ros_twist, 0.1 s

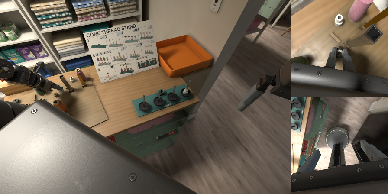R 363 -136 1269, 0 0 -100, 0 -100 0, 110. L 306 721 923, 47 1 -88, 2 -100 0, 17. Base. Head 29 54. Camera 114 37 1526, 51 29 -81, 49 -87 0

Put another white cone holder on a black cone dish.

right_twist: {linear: {x: 0.000, y: 0.000, z: 0.000}, angular: {x: 0.00, y: 0.00, z: 0.00}}
right_gripper: {position: 0.110}
left_twist: {linear: {x: -0.002, y: -0.007, z: 0.260}, angular: {x: 0.00, y: 0.00, z: 0.00}}
left_gripper: {position: 0.000}
cmd_vel: {linear: {x: 0.000, y: 0.000}, angular: {z: 0.00}}
head: {pan: 0.00, tilt: 0.00}
